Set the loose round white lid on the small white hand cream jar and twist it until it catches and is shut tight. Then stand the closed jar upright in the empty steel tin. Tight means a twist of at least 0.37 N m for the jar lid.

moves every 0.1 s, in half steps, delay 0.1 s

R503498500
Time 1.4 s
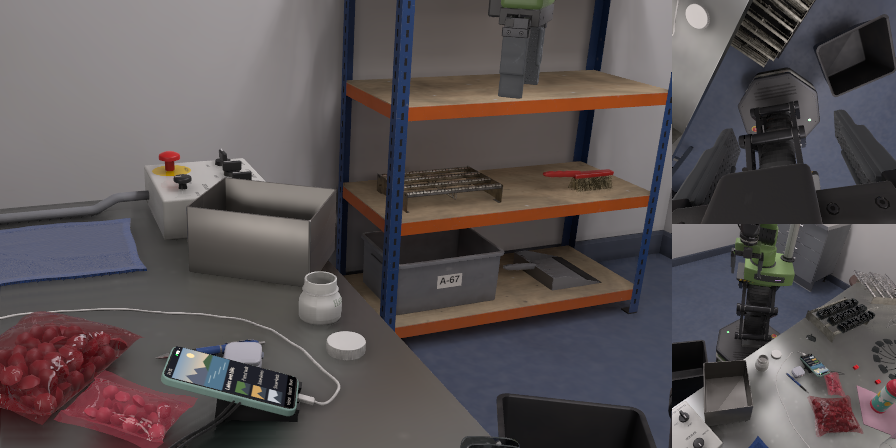C520 R562547499500600500541500591094e608466459

R503502500
R503512500e500516500
R501528499e500532500
R501542499e500544500
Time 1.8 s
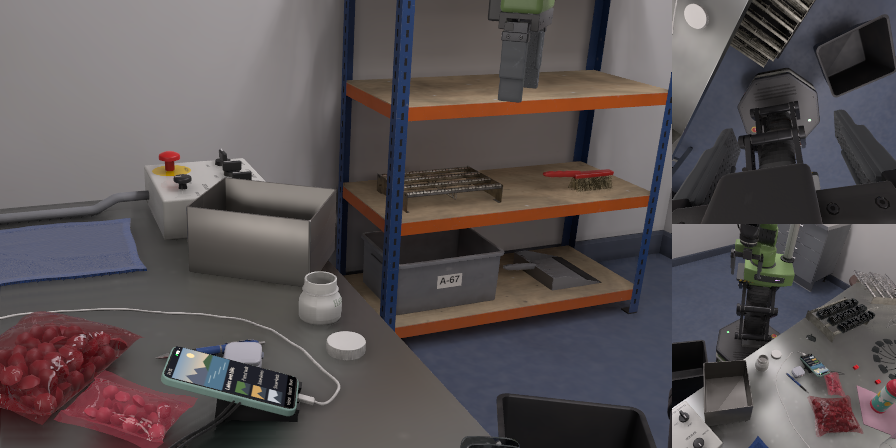C520 R562549499500600500541500591094e608467459

R503548500e499544501
R503548500e499544501
R503542500e499542501
R503538500e500542500
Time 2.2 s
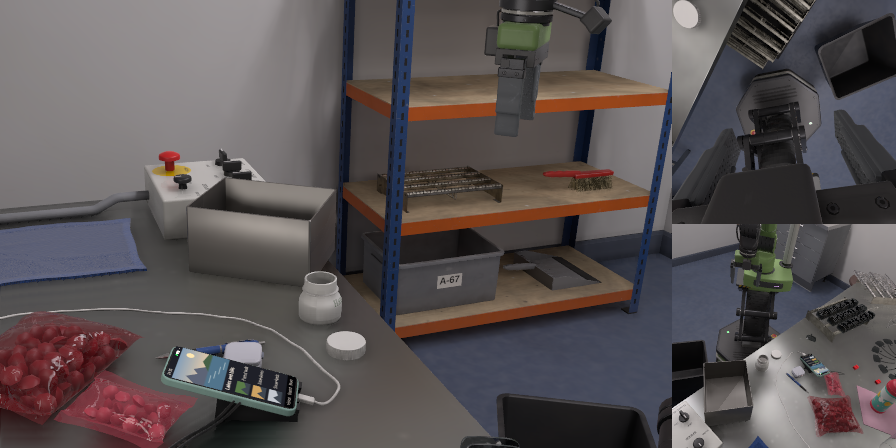C520 R562560499500600500541500591094e607477459

R503536500e500542500
R503538500e500542500
R503536500e500542500
R503538500e500542500
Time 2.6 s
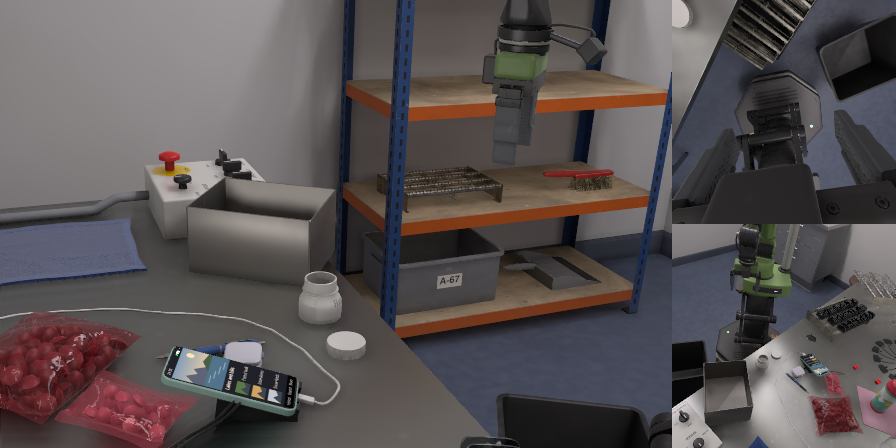C520 R562570499500600500541500591094e607488459

R500538500e500542500
R500530500e501540499
R503516500e503530497
hold
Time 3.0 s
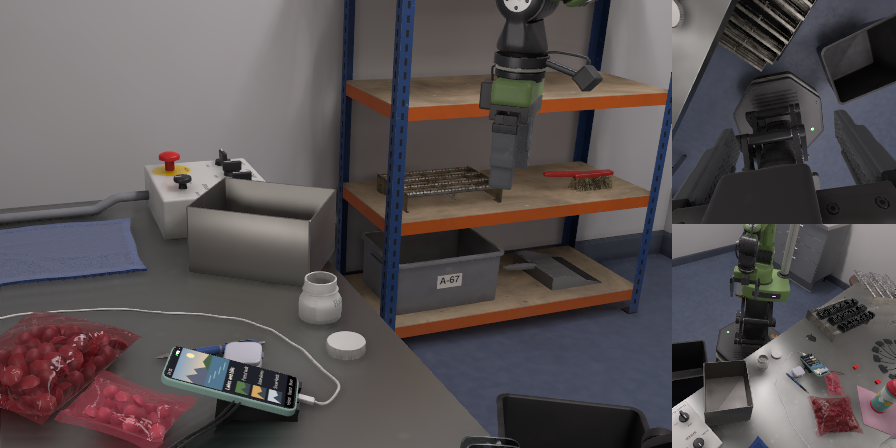C520 R562576499500600500541500591094e607495459

hold
hold
hold
hold
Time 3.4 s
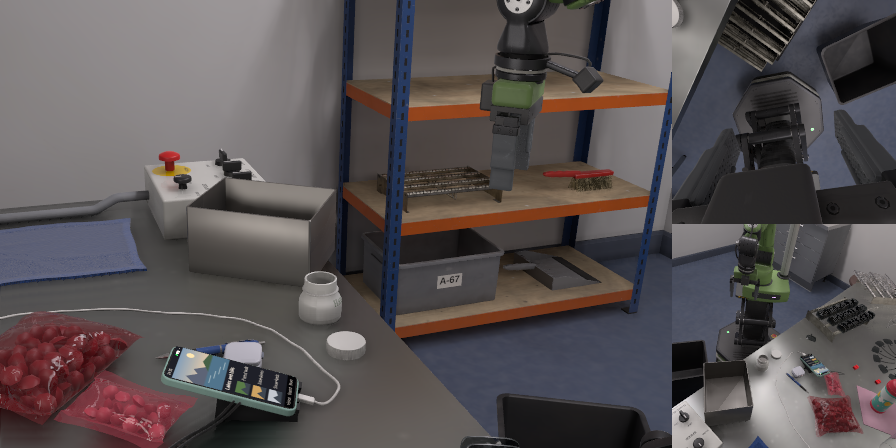C520 R562576499500600500541500591094e608496459

R483512491499474499468
R465524483499446499500
R448534477500424497500
R441538473500412494500
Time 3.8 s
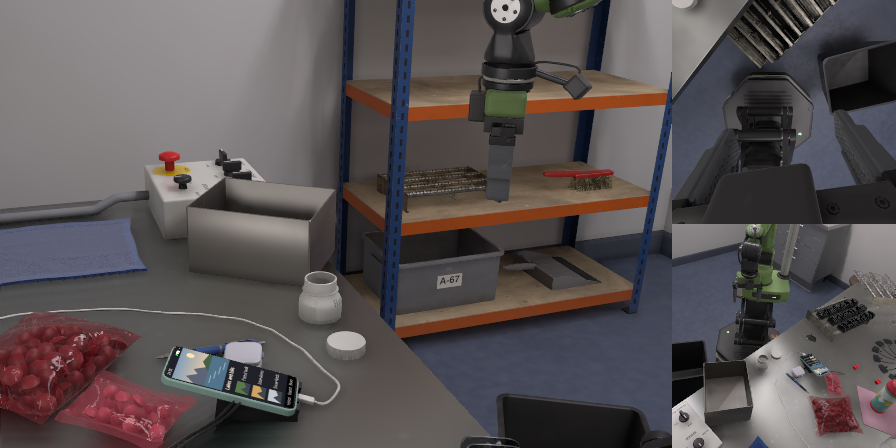C520 R557580497502600500516500599094e604498459

R439540472502406496500
R439540472502404496500
R439540472503404497500
R439540472503406497500
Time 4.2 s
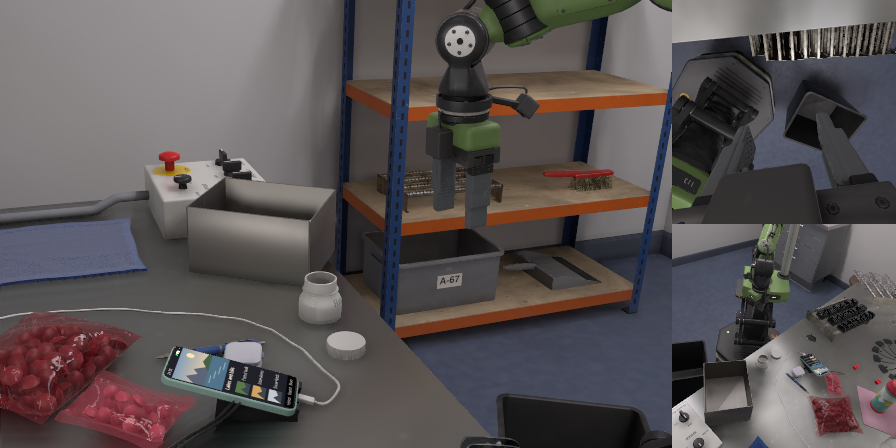C520 R543589491505600503448500585062e592505457

R439540472503406497500
R439540472504406499500
R439540472506406500500
R436540472506404500500
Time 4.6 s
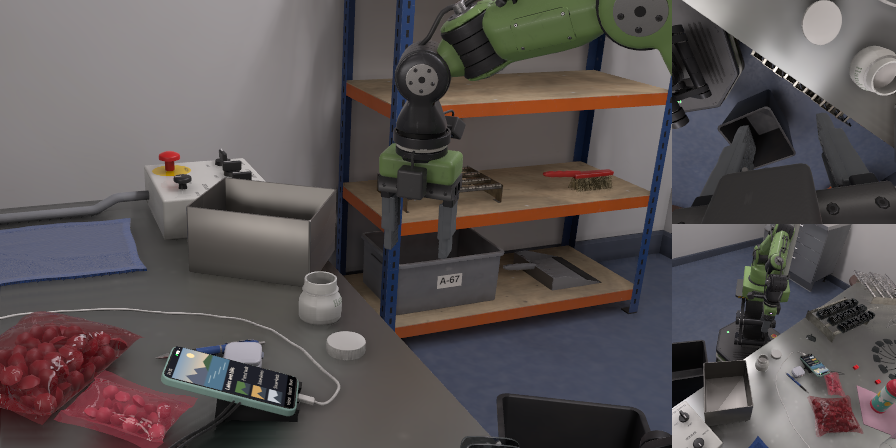C520 R529598484503600508405500531062e581513452

R436542472506404500500
R437544474506406503500
R440548474504410504500
R447552476504418504500
